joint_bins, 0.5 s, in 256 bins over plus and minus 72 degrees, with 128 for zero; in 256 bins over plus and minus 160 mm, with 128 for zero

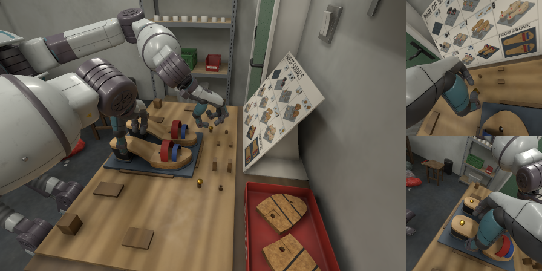R joints 133 39 -89 104 122 -64 -28, 642 21 101, -16 2 -99, -3 100 2, 78, tips 21 9 153, 30 107 155, 6 107 155. L joints 143 42 -110 100 62 -80 94, 856 220 41, 2 1 -100, -85 -53 -2, 9, tips 24 -37 134, 26 -79 135, 8 -54 93. Torso joints 285. Base. Camera 949 -414 463, -15 79 -59, 98 19 0

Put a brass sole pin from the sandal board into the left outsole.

143 138 115 145 102 148 180 165 128 129 128 128 128 128 128 128 128 128 128 128 128 128 128 128 20 128 128 128 128 128 128 128 128 128 128 128 128 128
